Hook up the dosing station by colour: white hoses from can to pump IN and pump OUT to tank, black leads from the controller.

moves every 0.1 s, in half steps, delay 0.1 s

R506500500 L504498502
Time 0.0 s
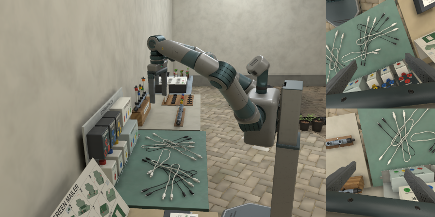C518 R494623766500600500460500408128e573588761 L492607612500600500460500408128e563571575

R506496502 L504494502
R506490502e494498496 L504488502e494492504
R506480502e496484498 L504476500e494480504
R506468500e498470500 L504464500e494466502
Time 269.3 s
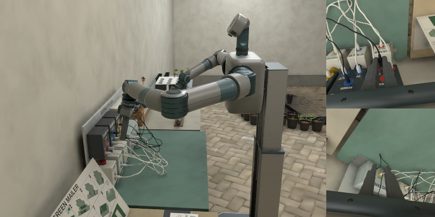C518 R502676770450582472549500413022e607592827 L444654604478598503489501401011e509589532

L448542500e477514531
L466552500
L482538500
L494520499
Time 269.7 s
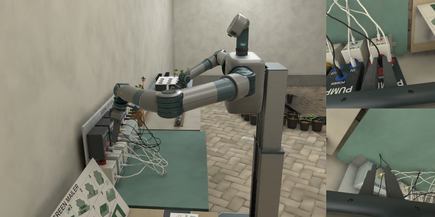C518 R502676770450582472549500413022e607592827 L434660605477597502488500401011e505590538

hold
hold
hold
L494496501
L488494501
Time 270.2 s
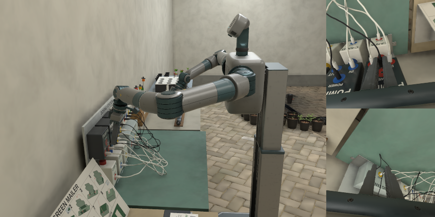C518 R502676770450582472549500413022e607592827 L434661605477597502488500401011e505591538

L484494502
L484496502
L486498501
L488498501
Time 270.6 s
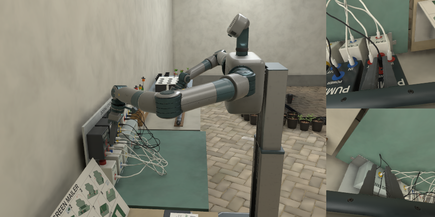C518 R502676770450582472549500413022e607592827 L431661605477597502488500401011e504591540

L482498500500500502500
L470498501503500506500
L464498502
L460498502501500508500
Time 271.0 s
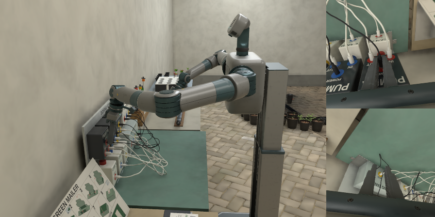C518 R502676770449582472549500413022e607592827 L430661606478597503488500401011e503592542

L468498501
L470498501
L482498498501500506500
L496500496500500504500
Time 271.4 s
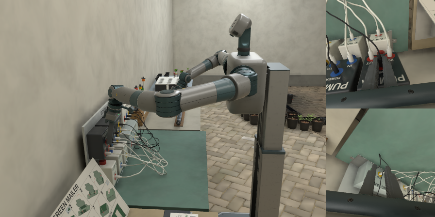C518 R503675769449581472549500413022e606593827 L428661606478598502488500401011e502592544

L502500496
L504500498
hold
L502498500502500502500
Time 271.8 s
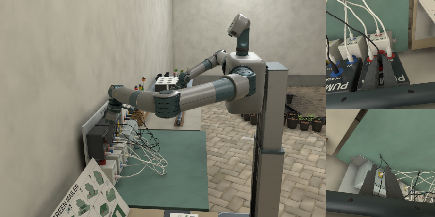C518 R501676770450582472549500413022e606593827 L428661606477597502488499401011e502592542

hold
hold
L502498500500500500500
hold
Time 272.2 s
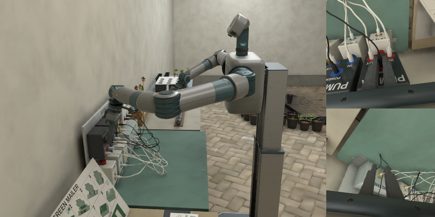C518 R502676770450582472549500413022e607592827 L428661606477597503488500401011e503592542

hold
L504498498500500500514
hold
hold
hold
